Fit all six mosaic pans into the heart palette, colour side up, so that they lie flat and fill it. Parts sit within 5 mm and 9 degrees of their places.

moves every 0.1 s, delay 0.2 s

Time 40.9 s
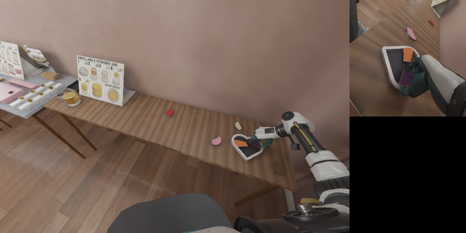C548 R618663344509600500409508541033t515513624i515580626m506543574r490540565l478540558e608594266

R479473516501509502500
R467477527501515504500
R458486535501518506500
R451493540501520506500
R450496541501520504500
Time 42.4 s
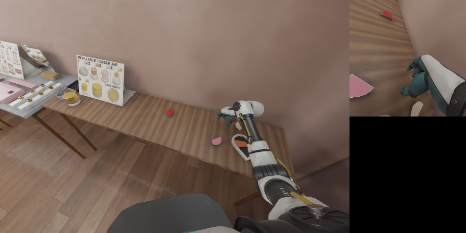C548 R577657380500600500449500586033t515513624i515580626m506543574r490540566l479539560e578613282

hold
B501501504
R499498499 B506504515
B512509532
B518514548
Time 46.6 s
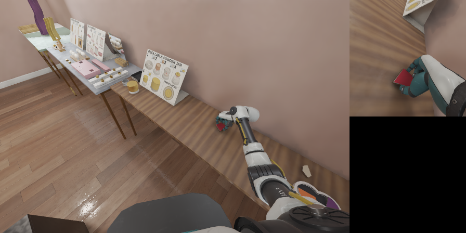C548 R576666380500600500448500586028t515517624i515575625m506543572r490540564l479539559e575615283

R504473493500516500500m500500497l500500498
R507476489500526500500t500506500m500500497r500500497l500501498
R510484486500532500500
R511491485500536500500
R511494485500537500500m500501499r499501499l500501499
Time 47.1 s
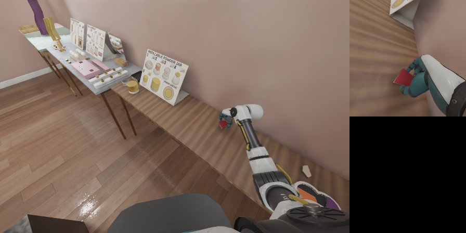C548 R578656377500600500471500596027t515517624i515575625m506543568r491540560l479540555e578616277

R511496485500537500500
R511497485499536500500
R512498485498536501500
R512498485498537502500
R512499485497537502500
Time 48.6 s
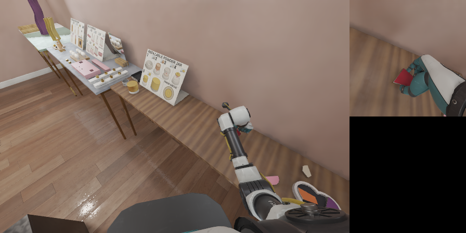C548 R591656362494600497588507546028t515517624i515575625m506544567r490541559l478541554e567623272

hold
hold
R499498500
hold
R499498500
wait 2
B500500497
B498500488
B496501475
R500498498 B495502463
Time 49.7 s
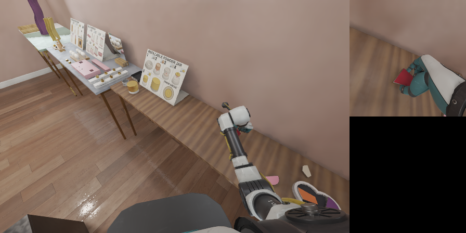C548 R591656362494600497588507546028t515517624i515575625m506544567r490541559l478541554e567623273

B493502451
R499498499 B491502440
B490502432
B490503426
B489503423
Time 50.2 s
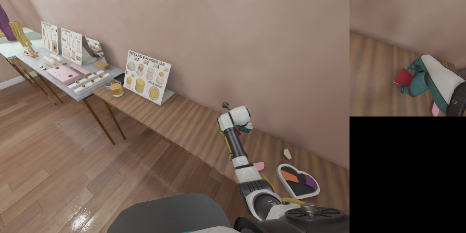C548 R591656362494600497588507546028t515517624i515575625m506544567r490541559l478541554e567623272

B489503422
B489503424
B490503426
B491503433
B492502441
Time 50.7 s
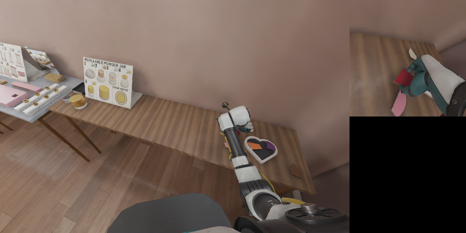C548 R591656362493600497588507546028t515517624i515575625m506544567r490541559l478541554e567623273

B493502452
B494501463
B496501476
B499500489
hold
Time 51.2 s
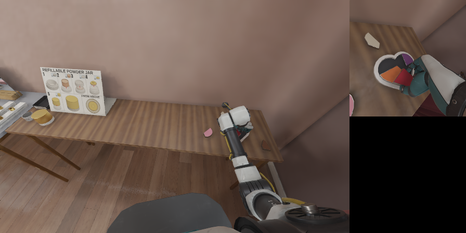C548 R591656362493600497588507546028t515517624i515575625m506544567r490541559l478541554e567623273

hold
hold
hold
hold
R498498499501500498500
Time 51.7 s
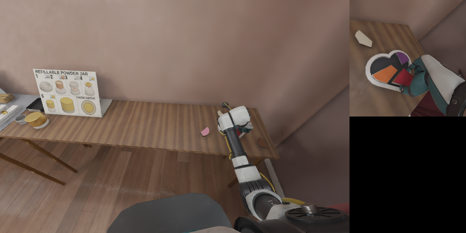C548 R591657362494600497588507546028t515517624i515575625m506544567r490541559l478541554e567623272

R498498499502500497500
R497500500501500498500
R498500500499499501500
R498503501
R499504500499500502500t499506499
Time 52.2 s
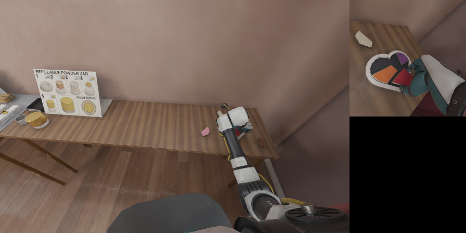C548 R591656362496600498588504546028t515517624i515575625m506544567r490541559l478541554e566624272

R499503499
R499500499500500501500
hold
hold
R499500500
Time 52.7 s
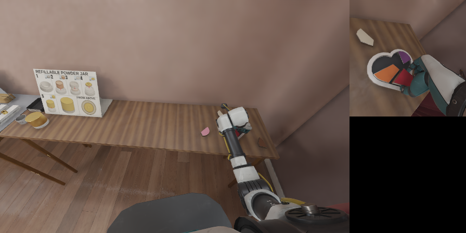C548 R591659363493600497588507547028t514517624i515575625m506544567r490541559l478541554e566623273

R499502500
R499505500
R499506500
R499506499
R499505499
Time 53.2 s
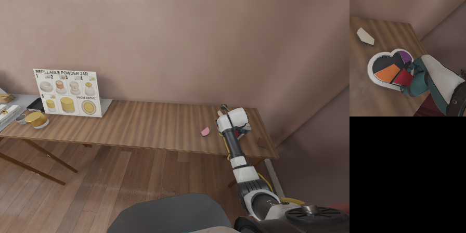C548 R591660363493600497588508547028t514517624i515575625m506544567r490541559l478541554e566624273

R499503498
R499501498
R499500499
R499500499500501500500
hold
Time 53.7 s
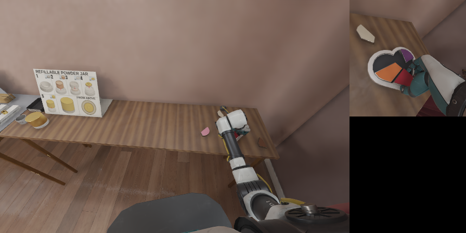C548 R590663363493600497588508547028t514517624i515575625m506544567r490541559l478541554e565624272

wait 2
Rt501503500i501497500
Rt500501500i500499500
Rt500498500i500502500
Rt500496500i500504500
Rt500496500i500504500
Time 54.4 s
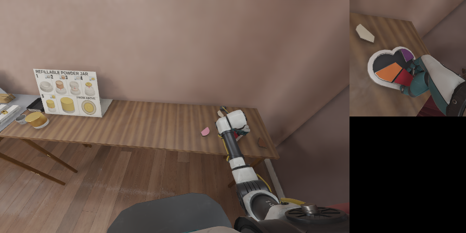C548 R590663363493600497588508546028t515517624i515576625m506544567r490541559l478541554e565624272

Ri500504500m500500502r500500502l500500501
Rm500499505r500500503l500500502
Rm500500505r500500504
Rm500500505l501498503
Rm500500503r500500502l501498503
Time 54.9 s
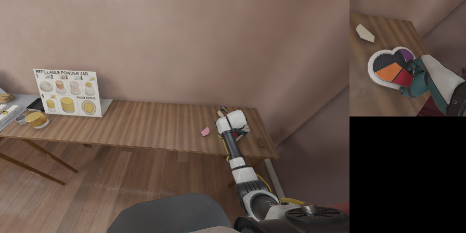C548 R590663363493600497588508546035t514513624i515581625m506544569r490541561l478541555e565624272

Rr500500502l501499503
Rm500500501r500500502
Rl500500501
R499497499t500494500i500506500r500499501
R499492499t500492500i500509500
R497485500
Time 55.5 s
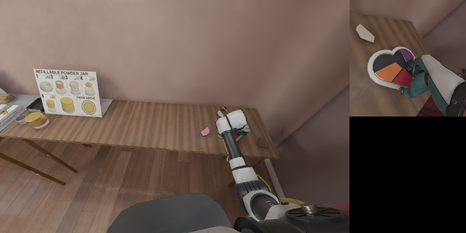C548 R590663363493600497588508546035t515512624i515581625m506544574r490541565l479539559e565624272

R488477501501502499500
R474472503501504498500
R456477505502507496500
R443486507502509494500
R436495508501510495500
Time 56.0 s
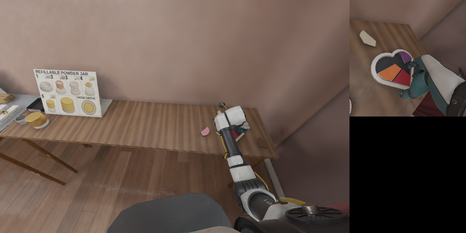C548 R586656363494600498590506544047t514505624i515590625m506544574r490540566l478539559e561624274

R436498509500510497500
R443502508500509499500
R451506506500508500500
R468509504500506500500
R482510502
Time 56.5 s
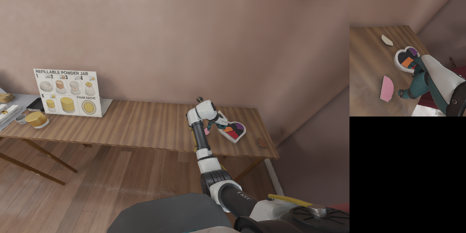C548 R558653368500600500596500529047t514504624i515590625m506544574r490540566l478539559e534622282

R493506500
R497502499501500501500
hold
hold
hold
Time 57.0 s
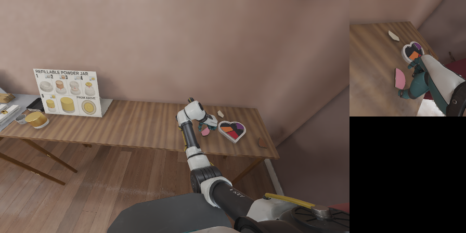C548 R549657370500600500597500524047t514504624i515590625m506544574r490540566l478539559e527620284

hold
hold
R500498498
hold
hold
R500498499
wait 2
R499504499
R499511499
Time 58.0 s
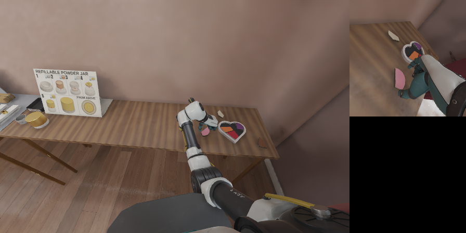C548 R550657369500600500597500524047t514504624i515590625m506544574r490540566l478539559e527621283

R500517499
R500518499
R500515499
R499510499
R499503500500501500500
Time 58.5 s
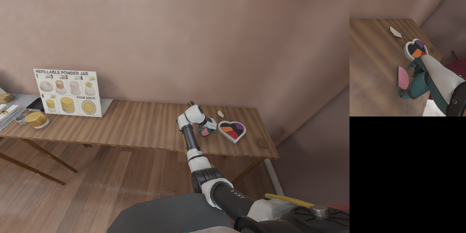C548 R550664369500600500597500524047t514504624i515590625m506544574r490540566l478539559e528621283

hold
hold
hold
Rt500507500i500495500
hold
Ri500495500
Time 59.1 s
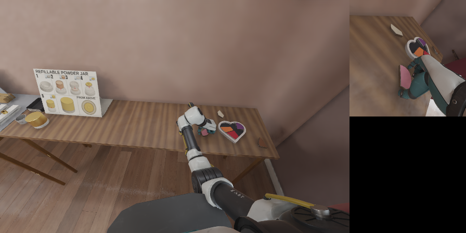C548 R550666370500600500597500523047t514505624i515590625m506544574r490540566l478539559e528621283

Rt500505500i500495500
Ri500495500
Ri500495500
Rt501501500i501498500
Rt501505500i501495500m500500498r500501498l501500498
R499497499m500500497r500500497
R499492499t500506500i500494500m500500497l501500497
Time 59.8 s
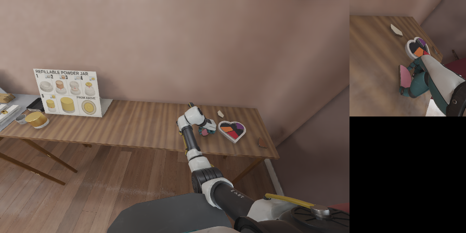C548 R550666370500600500597500523036t515512624i515582625m506544574r490540566l478539559e528621283

R499486499500498499500m500500497r500500497
R498481499500491499500t500506500m500500497r500500497l500500498
R497479498500482500500m500500497l500501498
R497482498500472500500
R497488498500466500500m500500498r500501498l500501498
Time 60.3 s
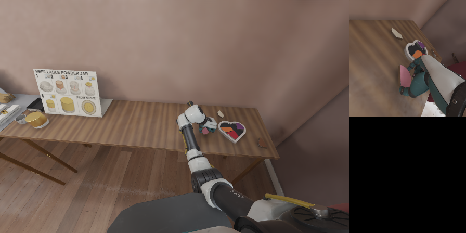C548 R549661369500600500595500530035t515513625i515582626m506544569r490540561l479539556e528621282

R496493498500464500500
R495495498500463500500
R495495499500463500500
R496496499500463500500
R496496498500463500500
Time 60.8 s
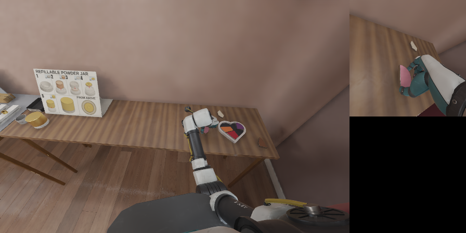C548 R548657369500600499563500578035t515513625i515582626m506544567r490541559l478540553e531626273

R496497498501463500500
R495497498501462501500
R495498498500463501500
R495498498500463501500
R496498498500463501500
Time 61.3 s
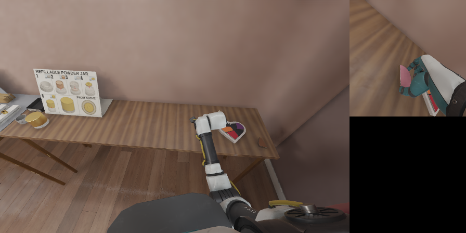C548 R546656369501600500504500600035t515513625i515582626m506544567r490541559l478540553e542629268

R496498498501463502500
R496498499501463502500
R496498499501463502500
R496498498501463502500
R496498498502463502500
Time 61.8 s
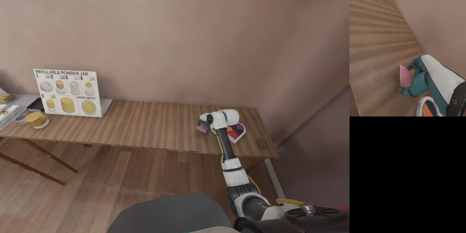C548 R543656369499600501445498583035t515513625i515582626m506544567r490541559l478540553e557627271

R496499498502463502500
R497498499502466502500
R498498499501471501500
R498498498501478500500
R497498498500486500500
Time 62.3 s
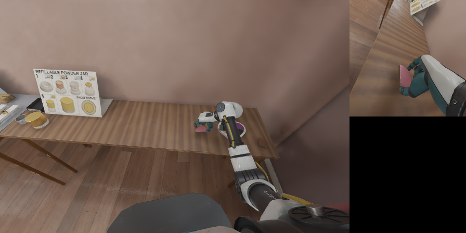C548 R542656368495600503407494537035t515513625i515582626m506544567r490541559l478540553e564620281

R498498498500494500500
R499498499
hold
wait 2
B503499496
B510496486
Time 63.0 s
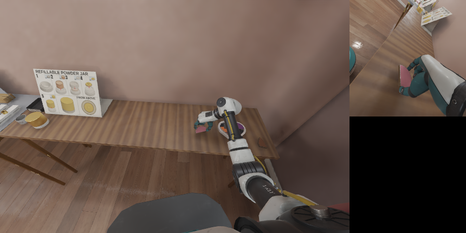C548 R541656368494600503402494521035t515513625i515582626m506544567r490541559l478540553e563617286

B521492473
B531488461
B538485452
B541483447
B540483448
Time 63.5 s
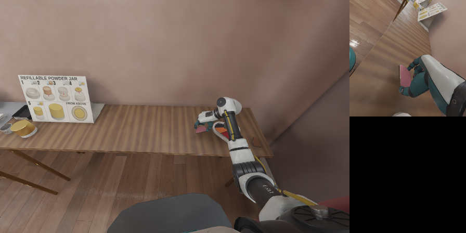C547 R542656369495600503402494521035t515513625i515582626m506544567r490541559l478540553e564617288

B535485454
B528488463
B518493476
hold
hold
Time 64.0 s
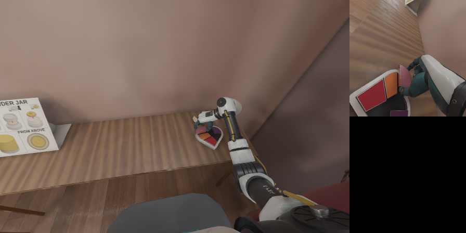C548 R541657367494600502402494521035t515513625i515582626m506544567r490541559l478540553e563617284

hold
hold
hold
hold
hold
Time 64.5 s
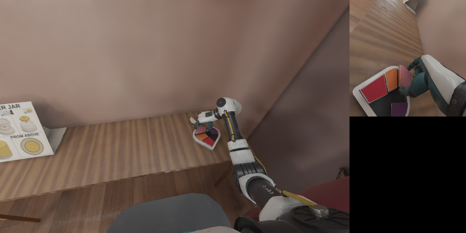C548 R541656368495600503402494521035t515513625i515582626m506544567r490541559l478540553e563617287

hold
hold
hold
hold
R499498500499500498500
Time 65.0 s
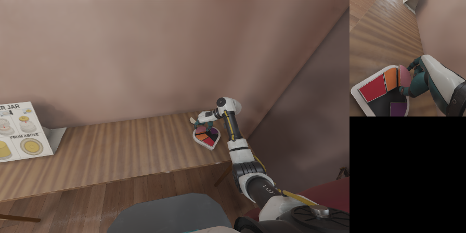C548 R541656368495600503402494521035t515513625i515582626m506544567r490541559l478540553e563617286

R499498501499500497500
R498499501500500499500
R499501501501500501500
R499503500
R500505500501500501500
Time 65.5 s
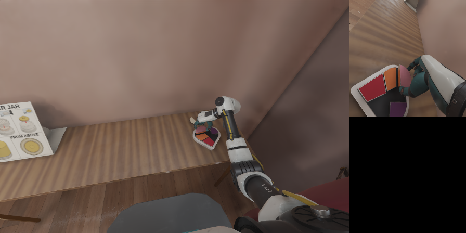C548 R541656368497600502402496521035t515513625i515582626m506544567r490541559l478540553e562617287

hold
hold
hold
hold
hold
R499501499
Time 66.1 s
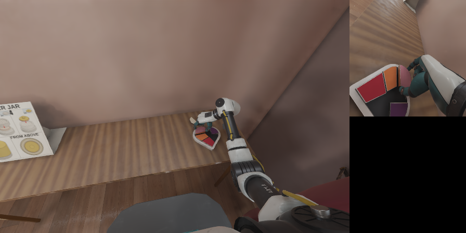C548 R541659369495600503402494521035t515513625i515582626m506544567r490541559l478540553e562617287

R499503499
R499505499
R500505499
R500505498
R499505499
R498503499
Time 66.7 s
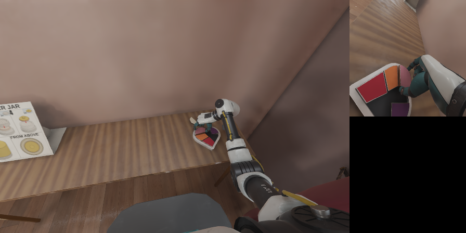C548 R541661369495600503402494521035t515513625i515582626m506544567r490541559l478540553e562617287

R498501499
R499500499
hold
R499499499
hold
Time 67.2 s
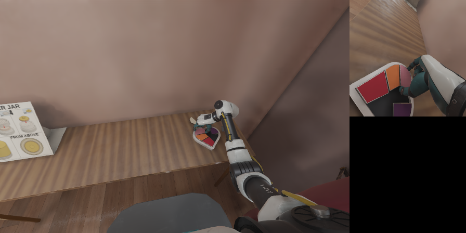C548 R541663369495600503402494521035t515513625i515582626m506544567r490541559l478540553e561617287

hold
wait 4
R498499498t500503500i500497500
Rt501500500i500499500
R499498499t500498500i500502500
R499498499t500496500i500505500
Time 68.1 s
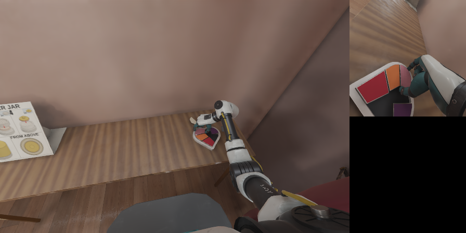C548 R541663369495600503402494521035t514513625i515582626m506544567r490541559l478540553e561617287

Rt500496500
Rt500496500m500500501r500500501l500500501
Rt501498500m500500504r500499504l500500502
Rm500500506
Rr500500504
